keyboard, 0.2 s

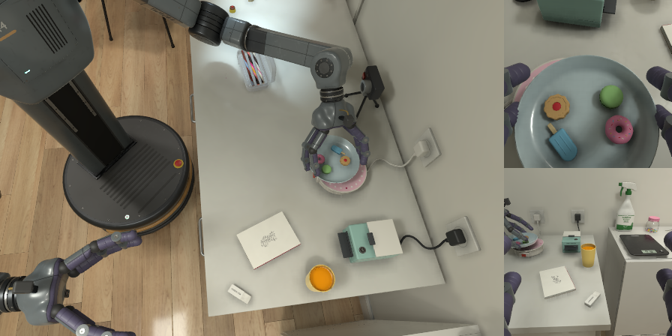R -222 638 48, 99 8 8, 9 -3 -100, 151, tips 22 -87 176, 22 87 176, -22 87 176, -22 -87 176. L 249 817 387, 18 72 -67, -97 -1 -26, 118, tips 22 68 176, 22 -68 176, -22 -79 174, -22 78 174. Camera 1664, 1 91 41, 100 -1 0

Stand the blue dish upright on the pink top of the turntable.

L> d17 f10 s3 middle 0 3 -1 ring 0 -3 -1
